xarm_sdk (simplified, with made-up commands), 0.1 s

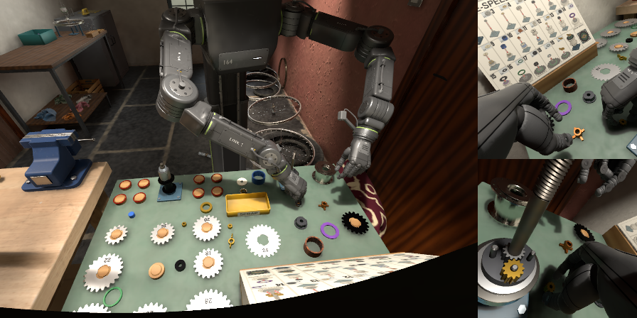R 530 24 817, -9 8 -99, 70 71 0, 11, tips 12 23 104, 13 57 105, 5 37 62, -8 34 55, -18 33 50. L 578 132 929, -17 -30 -94, -88 48 0, 11, tips 12 -22 105, 12 -56 106, 6 -36 63, -8 -34 55, -18 -33 50. Base. Camera 910 -321 1404, -70 27 -66, 36 93 0
right.set_servo_cartesian([529.8, 23.9, 817.5, -179.9, -6.9, 135.3])
right.set_gripper_position(118)
right.move_thumb(12.4, 22.8, 104.5)
right.move_index(12.8, 56.6, 104.8)
right.move_middle(5.1, 36.7, 62.0)
right.move_ring(-8.4, 33.7, 55.5)
right.move_little(-18.3, 32.9, 49.8)
left.set_servo_cartesian([578.1, 132.3, 928.8, -179.9, -20.2, -118.9])
left.set_gripper_position(118)
left.move_thumb(12.4, -22.2, 104.7)
left.move_index(12.4, -55.7, 105.6)
left.move_middle(5.5, -36.3, 62.6)
left.move_ring(-8.2, -33.5, 55.0)
left.move_little(-18.0, -32.8, 49.8)
base.move(0.0, 0.0, 0.0)

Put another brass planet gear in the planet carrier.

right.set_servo_cartesian([529.9, 23.7, 813.7, -180.0, -6.9, 135.3])
right.set_gripper_position(112)
right.move_thumb(12.5, 23.4, 104.5)
right.move_index(12.7, 56.3, 104.8)
right.move_middle(5.0, 36.8, 62.2)
right.move_ring(-8.4, 34.0, 54.8)
right.move_little(-18.0, 32.5, 49.5)
left.set_servo_cartesian([578.0, 132.3, 928.8, -180.0, -20.1, -118.9])
left.set_gripper_position(121)
left.move_thumb(12.2, -22.1, 104.7)
left.move_index(12.2, -55.7, 105.6)
left.move_middle(5.5, -36.3, 62.8)
left.move_little(-17.7, -32.8, 49.5)
